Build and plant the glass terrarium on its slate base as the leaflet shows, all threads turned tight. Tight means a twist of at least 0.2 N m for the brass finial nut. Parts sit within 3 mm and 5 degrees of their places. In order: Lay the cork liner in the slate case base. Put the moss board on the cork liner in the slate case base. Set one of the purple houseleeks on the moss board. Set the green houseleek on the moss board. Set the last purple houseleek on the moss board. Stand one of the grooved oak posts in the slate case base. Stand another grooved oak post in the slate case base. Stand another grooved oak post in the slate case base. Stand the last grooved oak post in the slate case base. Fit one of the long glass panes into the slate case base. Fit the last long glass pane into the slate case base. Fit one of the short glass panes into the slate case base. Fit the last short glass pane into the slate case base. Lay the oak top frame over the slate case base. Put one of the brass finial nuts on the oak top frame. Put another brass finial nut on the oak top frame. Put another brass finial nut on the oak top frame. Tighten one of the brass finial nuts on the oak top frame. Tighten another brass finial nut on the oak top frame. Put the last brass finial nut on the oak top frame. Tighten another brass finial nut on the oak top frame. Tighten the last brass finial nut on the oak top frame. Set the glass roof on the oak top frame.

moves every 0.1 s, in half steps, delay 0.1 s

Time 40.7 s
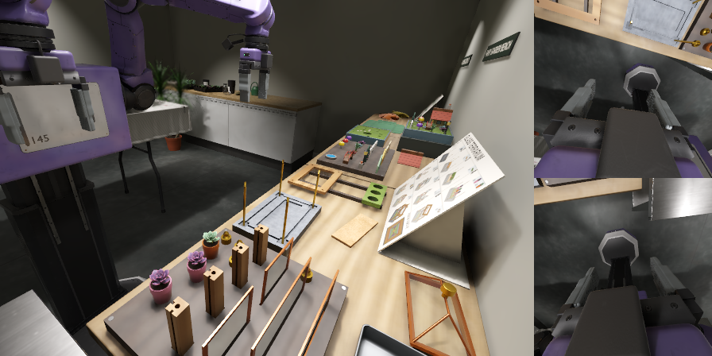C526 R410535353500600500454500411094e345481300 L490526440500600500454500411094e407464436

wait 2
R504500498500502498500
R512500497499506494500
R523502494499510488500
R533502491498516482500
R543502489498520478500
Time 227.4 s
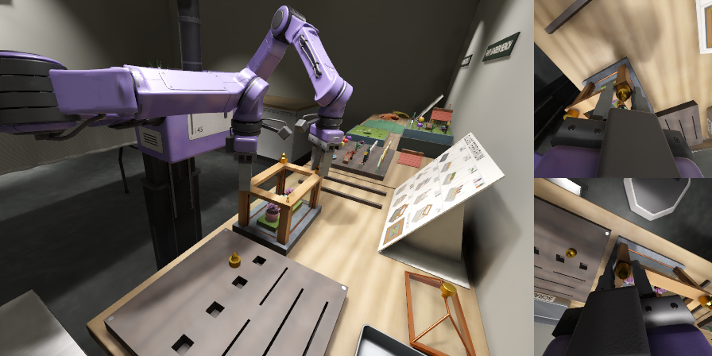C526 R490570384500600500483500599034e425515331 L541570411500600500544500410034e513472478

R500500500500396500466 L502500500500398500466
R500500500500456500500 L500498500500456500500
R500500500500516500500 L500498502500516500500
R500500500500578500500e496484502 L500500502500578500500e537506526
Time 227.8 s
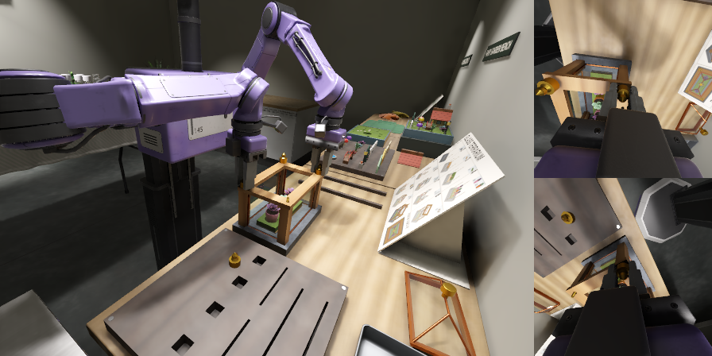C526 R490570384500600500437500578022e426519330 L542570411500600500582500443022e506470473

R500500500500618500500 L500500502500620500500
R500500500500644500500 L500498502500644500500
R500500500500654500500e495462508 L500498502500654500500e572524546
R500500500500658500500 L500498502500658500500
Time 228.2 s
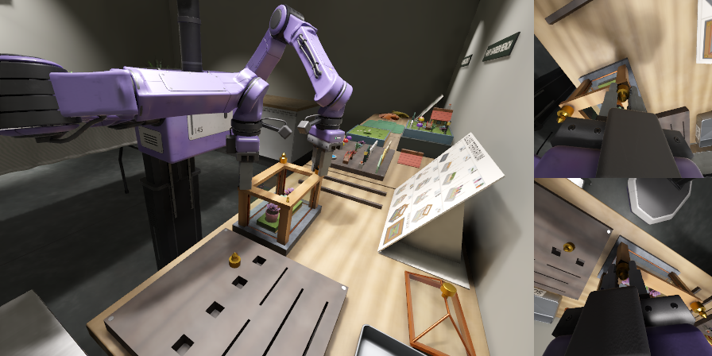C526 R490570384500600500493500600022e425515331 L542570411500600500535500406022e512472477

R500500500500658500500e495462510 L498498502500660500500
R500500500500658500500 L498498502500660502500
R498500500500658500500e497458514 L498498502500660500500
R500500500500658500500 L498498502502660500500e565548535
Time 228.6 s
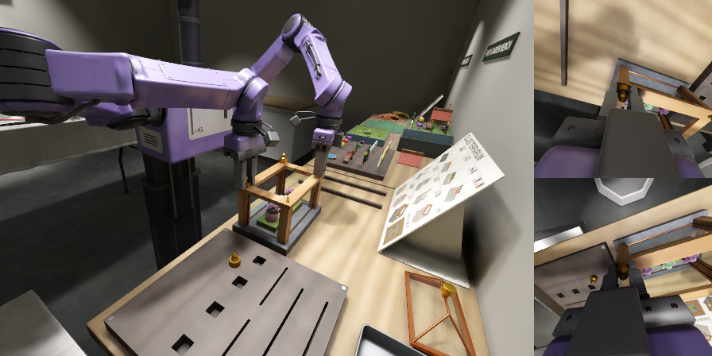C526 R490570384500600500571500570022e424509332 L542570411500600500452500412022e523476484

R500500502500658500500 L500498502502660500500
R500500502500658500500e496458516 L500498502502660500500
R500500502500658500500 L500498502502658500500
R500500502500658500500 L500498502502658500500e548558523
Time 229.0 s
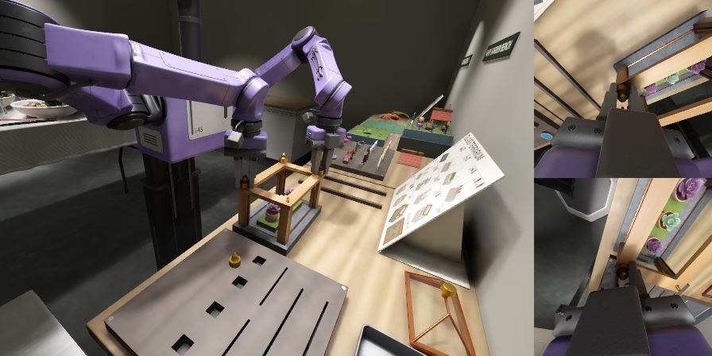C526 R490570384500600500600500492022e423502335 L542570411500600500402500480022e532484489

R500500502500658500500e496452522 L500498502500658500500
R500500502500658500500 L500498502500658500500
R500500502500658500500 L500498502500658500500
R500500502500658500500e496446534 L500498502500658500500e531556511
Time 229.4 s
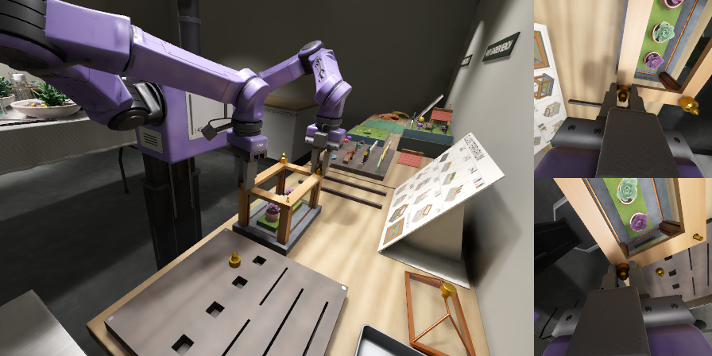C526 R490570384500600500559500419022e423494338 L542570411500600500421500561022e539493493

R500500502500658500500 L500498502500658500500
R500500502500658500500e498446540 L500498502500658500500e527558509
R500500502500658500500 L500498502500656500500
R500500502500658500500e500440552 L500498502500656500500e522556504
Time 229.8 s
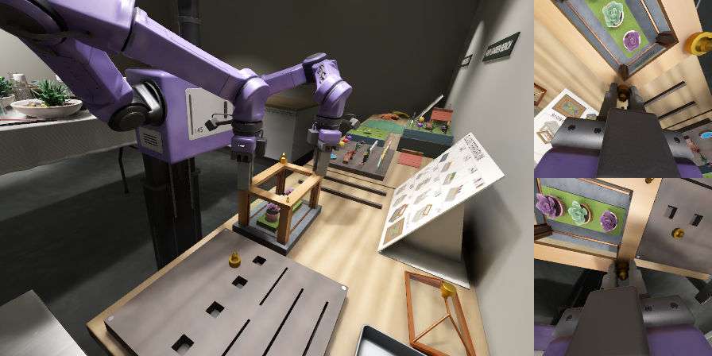C526 R490570384500600500478500402022e423485344 L542570411500600500495500600022e544501495

R500500502500660500500 L500498502500658500500
R500500502500662500500e503438567 L500498502500660500500e516556502
R500498502500662500500 L500498500500662500500
R500498500500660500500e506440579 L500498500500662500500e512556499
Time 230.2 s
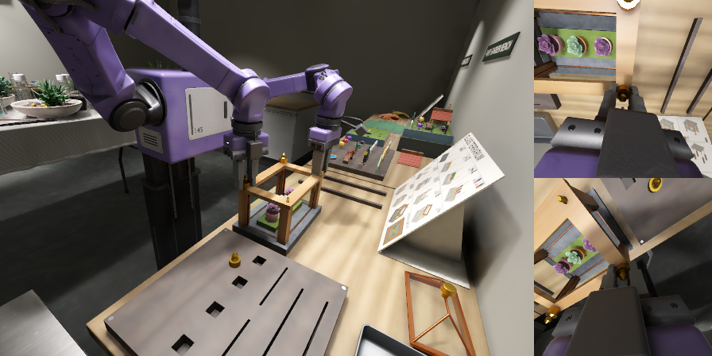C526 R490570384500600500412500453024e423476353 L542570411500600500571500570025e547510495

R500498500498656500500 L500498500500656500500
R500498498498636500500e508454577 L500500500500636500500
R500498498498610500500 L500500500500610500500
R500498500500570500500 L500500502500572500500
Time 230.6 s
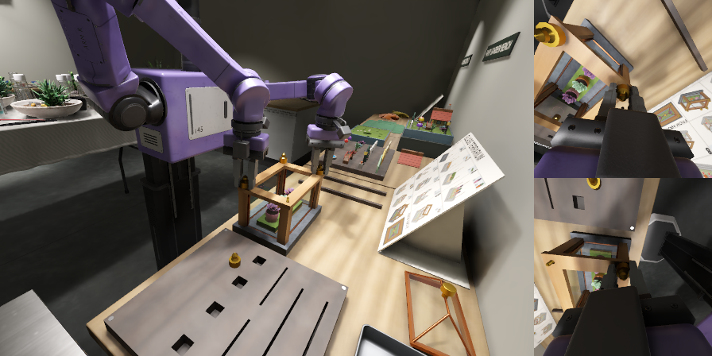C526 R490570384500600500405500531024e424467366 L542569411500600500600500497025e549518495

hold
R500498500
hold
hold
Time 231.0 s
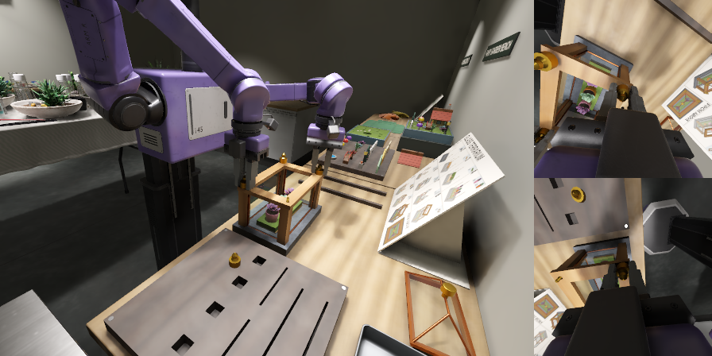C526 R490570384500600500413500550022e424464371 L542569411500600500597500474023e549520495

hold
L500500500500522500500
L500500500500544500500e502522498
L500500500500564500500
L500500500500568500500
